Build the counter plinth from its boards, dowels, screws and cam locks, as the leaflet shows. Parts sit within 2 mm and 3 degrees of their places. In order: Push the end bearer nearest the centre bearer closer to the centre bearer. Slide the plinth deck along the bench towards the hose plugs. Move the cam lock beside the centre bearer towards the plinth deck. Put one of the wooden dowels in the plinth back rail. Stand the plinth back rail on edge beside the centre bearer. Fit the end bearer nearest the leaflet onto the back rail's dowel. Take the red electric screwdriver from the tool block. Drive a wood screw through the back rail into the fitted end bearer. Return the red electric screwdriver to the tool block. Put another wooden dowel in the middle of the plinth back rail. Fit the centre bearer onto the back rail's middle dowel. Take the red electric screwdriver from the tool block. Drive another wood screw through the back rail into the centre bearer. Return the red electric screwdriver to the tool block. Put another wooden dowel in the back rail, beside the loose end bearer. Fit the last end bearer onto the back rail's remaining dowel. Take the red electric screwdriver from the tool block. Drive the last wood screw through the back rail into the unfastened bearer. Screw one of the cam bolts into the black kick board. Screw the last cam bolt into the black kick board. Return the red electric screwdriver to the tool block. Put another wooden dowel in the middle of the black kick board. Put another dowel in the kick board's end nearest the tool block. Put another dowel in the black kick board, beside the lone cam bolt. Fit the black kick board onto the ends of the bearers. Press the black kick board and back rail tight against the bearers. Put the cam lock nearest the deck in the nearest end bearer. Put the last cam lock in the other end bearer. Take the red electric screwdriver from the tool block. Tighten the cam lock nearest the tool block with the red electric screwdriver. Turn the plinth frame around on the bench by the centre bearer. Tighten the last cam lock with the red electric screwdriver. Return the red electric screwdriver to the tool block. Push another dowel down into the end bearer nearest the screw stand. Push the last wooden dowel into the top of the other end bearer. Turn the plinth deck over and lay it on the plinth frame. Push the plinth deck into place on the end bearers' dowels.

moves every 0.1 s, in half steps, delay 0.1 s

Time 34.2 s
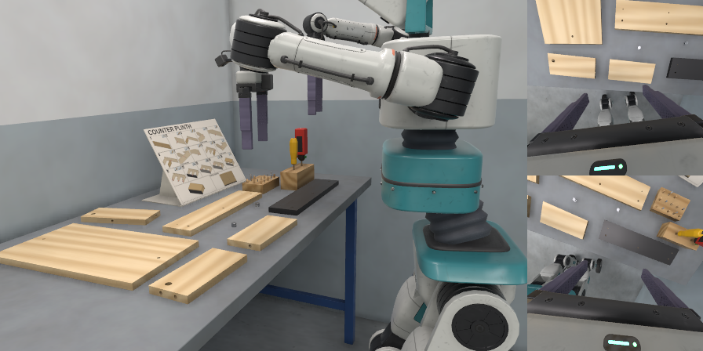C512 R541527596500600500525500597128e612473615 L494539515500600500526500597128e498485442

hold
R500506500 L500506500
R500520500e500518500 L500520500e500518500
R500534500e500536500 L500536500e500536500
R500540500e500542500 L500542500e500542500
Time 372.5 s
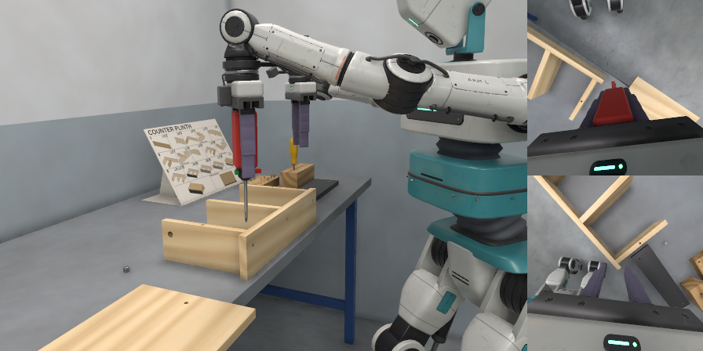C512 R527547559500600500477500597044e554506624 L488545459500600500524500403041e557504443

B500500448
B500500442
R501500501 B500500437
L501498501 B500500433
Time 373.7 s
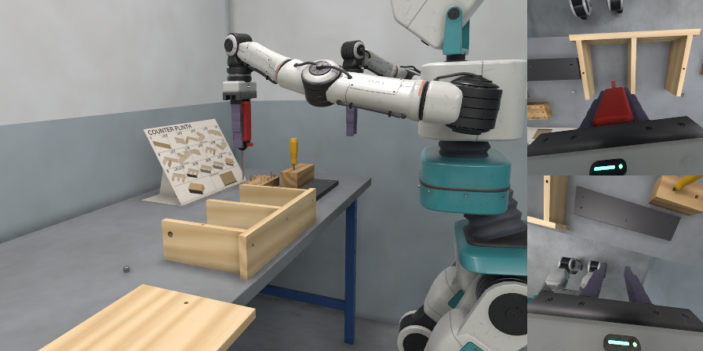C512 R579547613500600500541500591044e640506647 L487545558500600500460500409041e533503504

B500500422
B500500425
B500500429
B500500433
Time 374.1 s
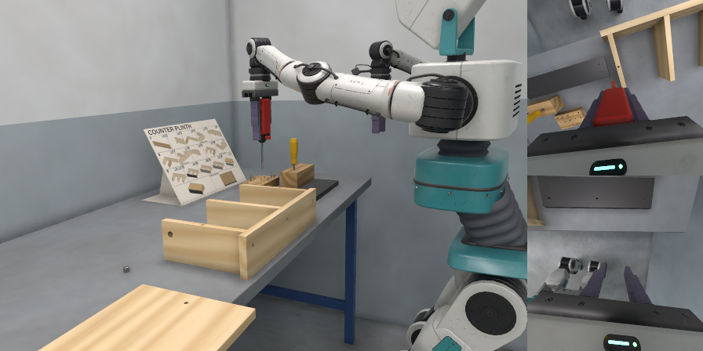C512 R604547622500600500561500579044e672506642 L502545590500600500439500420041e534503527

B500500438
B500500443
B500500449
L500498497 B500500456
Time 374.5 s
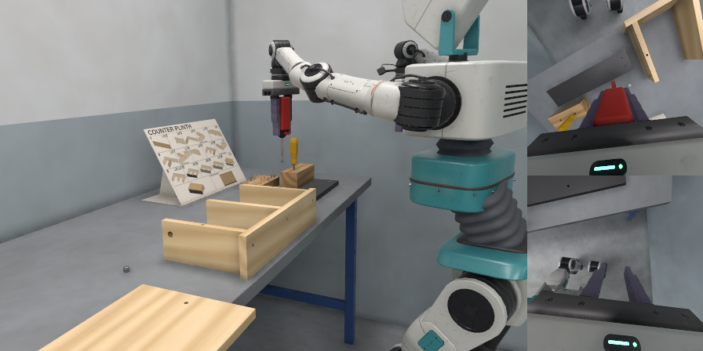C512 R624547625500600500574500567044e694506633 L518545612500600500426500432041e538503544

B500500464
L499498499 B500500471
B500500478
L500496500 B500500486
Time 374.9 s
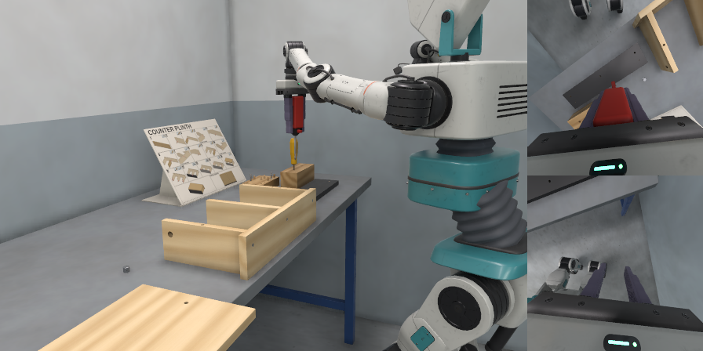C512 R634547626500600500580500560044e704506627 L527545621500600500421500439041e541504551

R497500500 L499496499
B507500500
B519500501
B533500500
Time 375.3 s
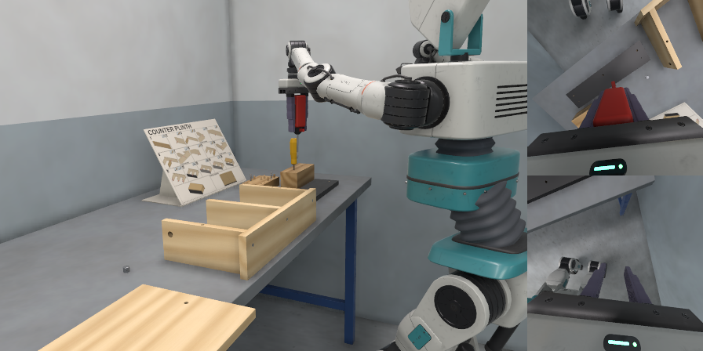C512 R634547628500600501581500559044e704506628 L527544625499600501420500440041e539504555

B545500499
B553500499
B558500500
B559500500
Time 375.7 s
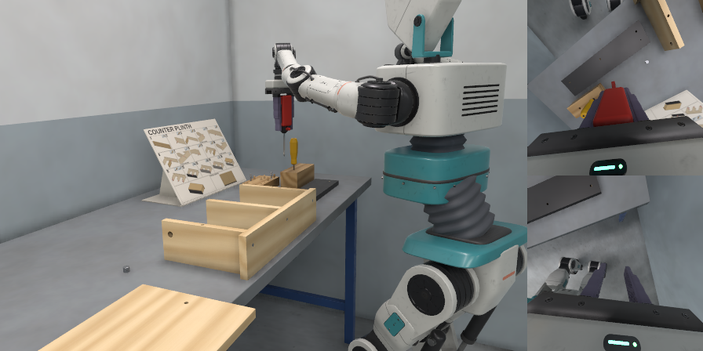C512 R623547644500600500581500559044e695506641 L516545640500600500420500440041e530504568

B556500500
B550500499
B540500499
B528500500
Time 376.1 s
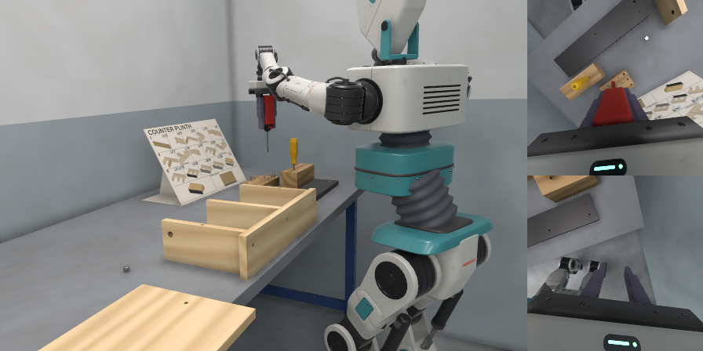C512 R607547665500600500581500559044e678506664 L500545662500600500420500441041e513504592

B514500500
hold
hold
hold
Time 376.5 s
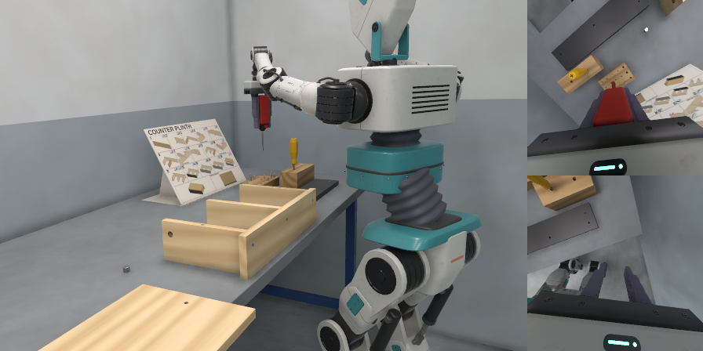C512 R605547667500600500581500559044e675506667 L498545664500600500420500441041e511504595

hold
hold
hold
R506500500 L503502500
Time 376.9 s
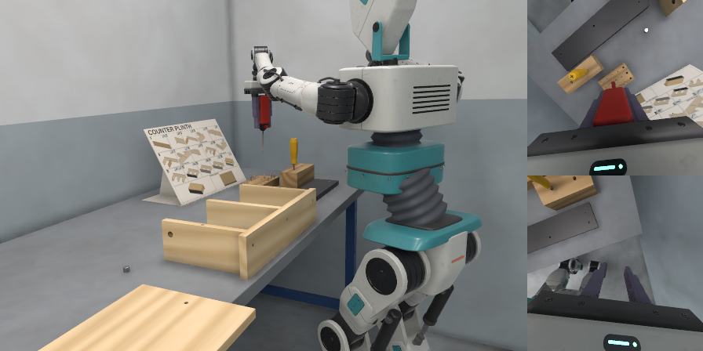C512 R605547667500600500581500559044e676506667 L498545664500600500420500441041e511504594

R528500503500506500500 L514526511500502500500
R547500504500510500500 L525554523500506500500
R537500503500508500500 L534566528500508500500
L530560527500506500500
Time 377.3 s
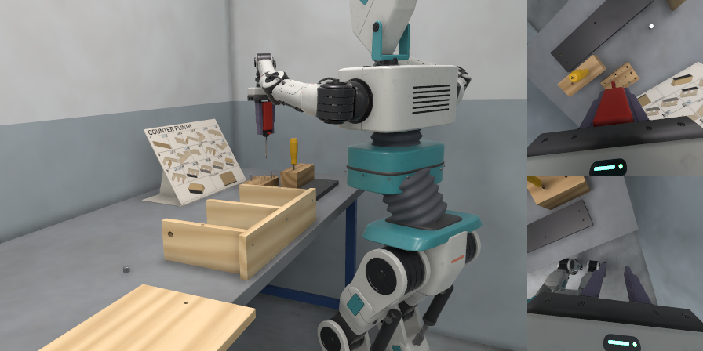C512 R612547668500600500583500555044e681507664 L502553667500600500418500443041e512507596

L517536517
L506510506
hold
hold
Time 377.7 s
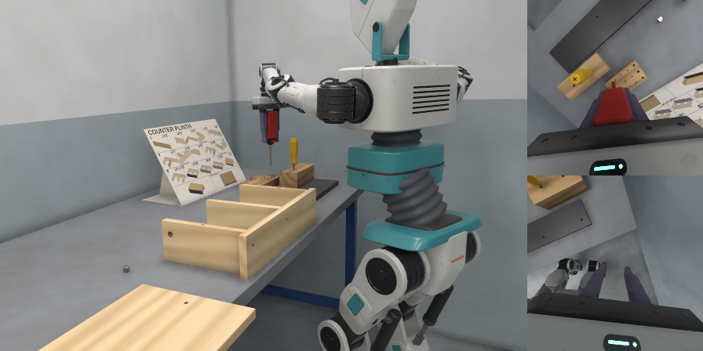C512 R612547668500600500584500555044e682508664 L505560670500600500417500445041e517509598

hold
hold
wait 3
L500512497
L501524496500502500500
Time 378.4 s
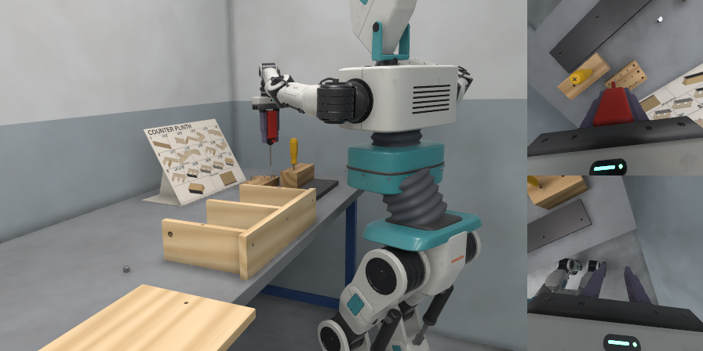C512 R612547668500600500584500555044e682508664 L505560670500600500417500445041e517510598

L501524496
L501514499
hold
hold
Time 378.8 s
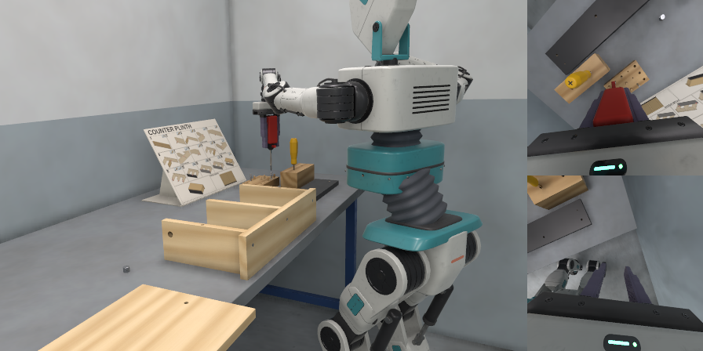C512 R612547668500600500584500555044e682508664 L506565670500600500416500445041e514514597

hold
L500500500
L500504500
L500506500
L500506500500498500500
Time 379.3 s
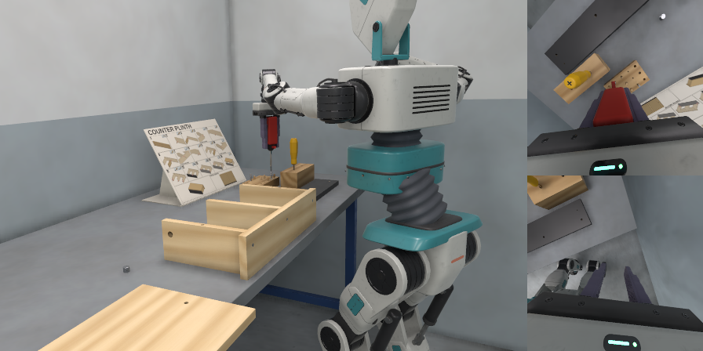C512 R612547668500600500584500555044e682508664 L506566670500600500416500445041e514515597

L500506500
L500506500
hold
L501504499
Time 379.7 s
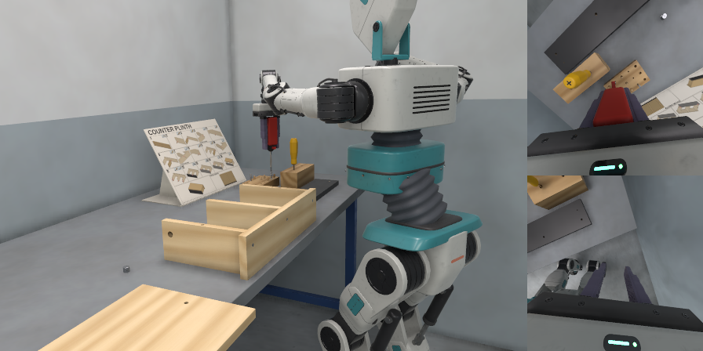C512 R613547668500600500584500555044e682508664 L506566670500600501417500445041e514515597

L500494497
L499482499
L500472500
L503468500
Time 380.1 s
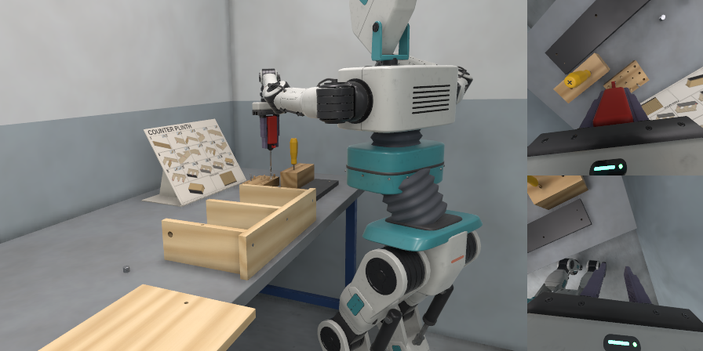C512 R612547668500600500584500555044e682508664 L505564670500600500417500444041e514514597

L501468501
L501470499
L507470490
L511470483
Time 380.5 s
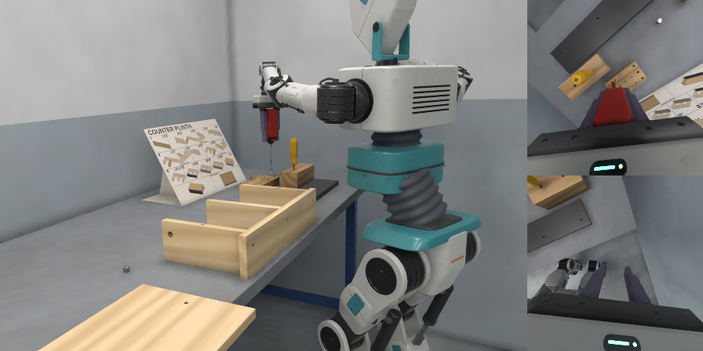C512 R613547668500600500584500555044e682508664 L506557669500600500417500445041e514510597

L509482486
hold
hold
hold
